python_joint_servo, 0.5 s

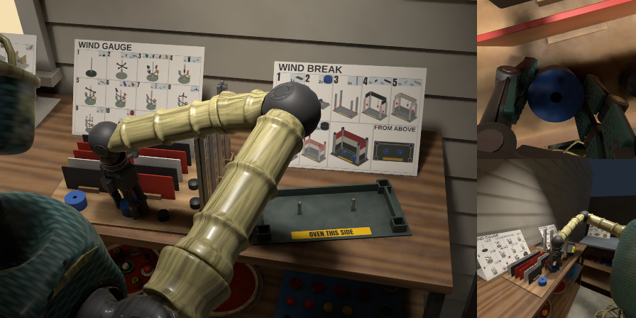R joints 107 7 72 113 93 73 -61, 551 188 31, 13 -3 -99, -26 -97 0, 56. Torso joints 515. Base. Camera -322 -611 1040, 70 38 -61, 45 -89 -3
arm.servo_j([1.870, 0.127, 1.252, 1.971, 1.618, 1.268, -1.071])
arm.gripper.move(0.056)
torso.move(0.515)
base.move(0.000, 0.000, 0.000)

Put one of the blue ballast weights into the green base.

arm.servo_j([1.871, 0.126, 1.252, 1.968, 1.623, 1.272, -1.074])
arm.gripper.move(0.044)
